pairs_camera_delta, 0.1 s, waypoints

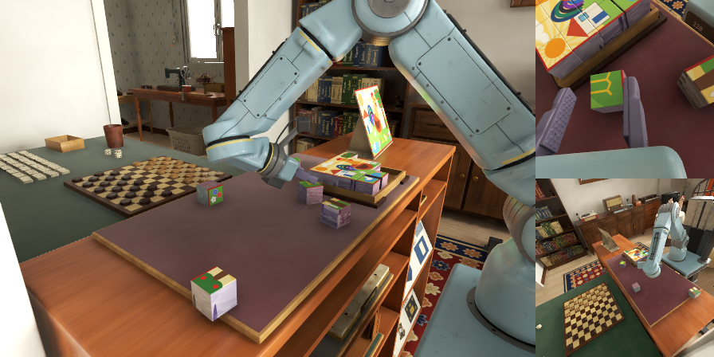R 87 -1 684, 81 33 48, 38 32 -87, 52. Base. Camera 309, 0 -94 -34

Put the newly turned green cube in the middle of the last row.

position x=+0 y=-17 z=-6 rotation rx=-0.7 ry=+3.4 rz=+4.6 | base forward=+0 left=+0 turn_left=+0.0
